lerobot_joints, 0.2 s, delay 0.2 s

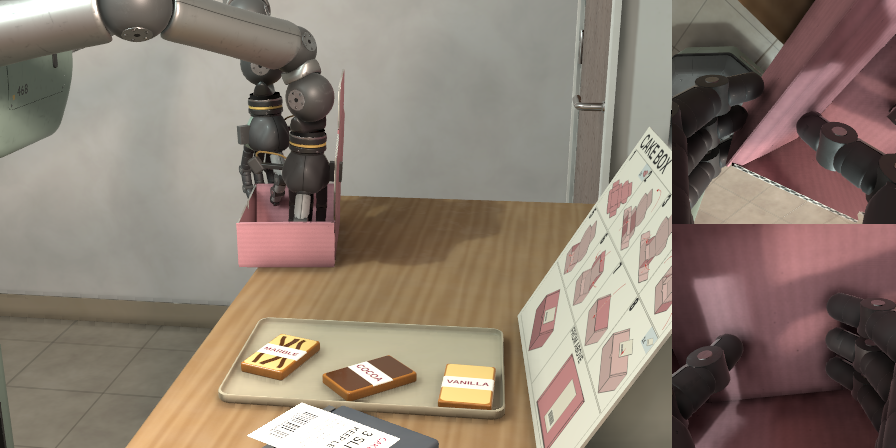R joints 105 4 -120 69 -69 28 60, 591 -36 22, -7 1 -100, -10 99 2, 53, tips 0 -36 145, 23 34 147, 0 34 147, -23 35 146. L joints 113 20 -116 104 -66 15 -58, 509 79 56, 3 -2 -100, 64 -77 3, 30, tips 0 17 140, 23 -21 144, 0 -30 146, -23 -31 145. Torso joints 683. Base. Camera 914 -1470 508, -18 94 -30, 98 18 -2
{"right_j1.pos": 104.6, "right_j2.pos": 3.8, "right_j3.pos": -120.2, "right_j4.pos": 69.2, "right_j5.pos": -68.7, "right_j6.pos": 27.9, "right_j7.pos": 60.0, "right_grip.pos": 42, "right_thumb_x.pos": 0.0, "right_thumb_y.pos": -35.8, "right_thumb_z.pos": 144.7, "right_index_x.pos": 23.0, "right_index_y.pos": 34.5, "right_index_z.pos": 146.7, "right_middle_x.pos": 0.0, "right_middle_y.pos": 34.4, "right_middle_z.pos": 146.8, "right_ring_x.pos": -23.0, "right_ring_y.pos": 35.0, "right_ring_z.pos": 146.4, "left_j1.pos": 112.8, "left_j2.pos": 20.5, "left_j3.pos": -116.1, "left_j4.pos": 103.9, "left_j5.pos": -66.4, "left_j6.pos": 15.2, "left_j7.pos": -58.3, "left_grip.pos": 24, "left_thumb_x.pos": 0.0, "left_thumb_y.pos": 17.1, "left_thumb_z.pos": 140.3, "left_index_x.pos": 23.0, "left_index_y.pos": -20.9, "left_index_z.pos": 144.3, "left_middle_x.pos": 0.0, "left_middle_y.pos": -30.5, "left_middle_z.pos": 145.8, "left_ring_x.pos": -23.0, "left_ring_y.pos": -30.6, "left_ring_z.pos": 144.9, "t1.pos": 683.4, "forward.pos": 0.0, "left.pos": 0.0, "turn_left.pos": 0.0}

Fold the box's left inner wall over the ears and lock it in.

{"right_j1.pos": 103.4, "right_j2.pos": 1.2, "right_j3.pos": -122.1, "right_j4.pos": 66.0, "right_j5.pos": -69.7, "right_j6.pos": 29.7, "right_j7.pos": 58.6, "right_grip.pos": 42, "right_thumb_x.pos": 0.0, "right_thumb_y.pos": -35.9, "right_thumb_z.pos": 144.8, "right_index_x.pos": 23.0, "right_index_y.pos": 34.4, "right_index_z.pos": 146.7, "right_middle_x.pos": 0.0, "right_middle_y.pos": 34.5, "right_middle_z.pos": 147.3, "right_ring_x.pos": -23.0, "right_ring_y.pos": 47.6, "right_ring_z.pos": 149.4, "left_j1.pos": 112.2, "left_j2.pos": 20.9, "left_j3.pos": -118.2, "left_j4.pos": 104.6, "left_j5.pos": -63.0, "left_j6.pos": 13.8, "left_j7.pos": -73.3, "left_grip.pos": 26, "left_thumb_x.pos": 0.0, "left_thumb_y.pos": 21.1, "left_thumb_z.pos": 142.5, "left_index_x.pos": 23.0, "left_index_y.pos": -24.7, "left_index_z.pos": 146.0, "left_middle_x.pos": 0.0, "left_middle_y.pos": -31.7, "left_middle_z.pos": 146.0, "left_ring_x.pos": -23.0, "left_ring_y.pos": -32.8, "left_ring_z.pos": 145.9, "t1.pos": 682.1, "forward.pos": 0.1, "left.pos": -0.2, "turn_left.pos": 0.0}
